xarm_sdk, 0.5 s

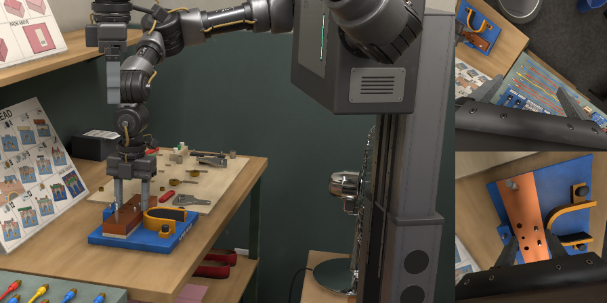R 530 -99 67, 0 1 -100, -91 41 0, 54. L 572 272 421, 0 0 -100, 0 100 0, 110. Base. Camera 580 1498 665, -17 -95 -28, -99 16 3
right.set_servo_cartesian([530.3, -99.0, 67.4, -179.9, 0.4, -114.1])
right.set_gripper_position(416)
left.set_servo_cartesian([572.1, 272.0, 421.1, -180.0, -0.1, 180.0])
left.set_gripper_position(850)
base.move(0.0, 0.0, 0.0)

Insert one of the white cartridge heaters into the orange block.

right.set_servo_cartesian([530.5, -98.9, 67.1, -179.9, 0.4, -114.1])
right.set_gripper_position(509)
left.set_servo_cartesian([571.4, 272.0, 421.9, -180.0, -0.1, 180.0])
base.move(0.1, 0.0, 0.0)
